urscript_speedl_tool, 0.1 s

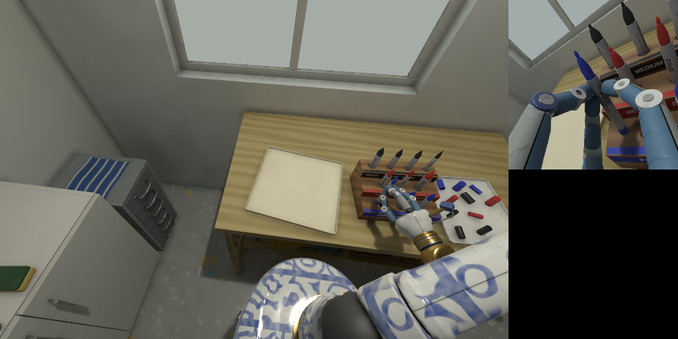R 411 593 378, -21 6 98, 43 90 4, 7, tips 0 -9 147, 16 10 148, -7 3 146. Base. Camera 751, 0 79 61, 100 0 0

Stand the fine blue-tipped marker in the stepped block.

speedl(in_tool([0.034, 0.043, -0.022, 0.02, 0.38, -0.17]), a=5)
rq_move(255)
set_thumb([0.000, 0.000, 0.000])
set_index([0.000, 0.000, 0.000])
set_middle([0.000, 0.000, 0.000])
set_base([0.000, 0.000, 0.00])
